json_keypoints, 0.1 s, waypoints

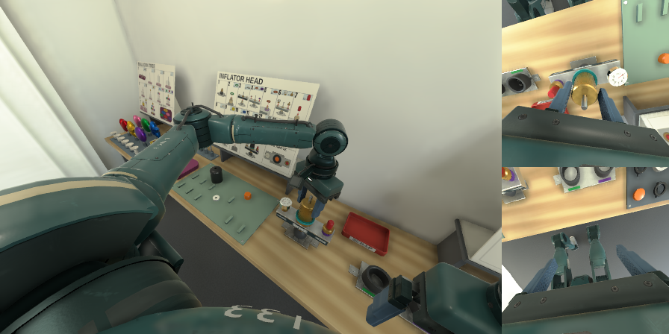R 243 -99 215, 0 0 -100, 0 -100 0, 110. L 439 115 135, 0 0 -100, 45 89 0, 49. Base. Camera 98 53 499, 63 49 -60, 61 -79 0
{"right": {"points": [243.3, -98.6, 335.3, 243.3, -33.6, 215.3, 243.3, -163.6, 215.3]}, "left": {"points": [439.6, 115.2, 254.7, 455.1, 145.6, 134.6, 423.9, 84.2, 134.8]}, "base": [0.0, 0.0, 0.000]}

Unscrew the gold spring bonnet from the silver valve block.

{"right": {"points": [243.6, -98.4, 335.7, 243.6, -33.4, 215.7, 243.5, -163.4, 215.7]}, "left": {"points": [439.4, 115.6, 255.0, 452.6, 135.3, 134.9, 426.6, 93.9, 135.2]}, "base": [-0.4, -0.1, 0.000]}
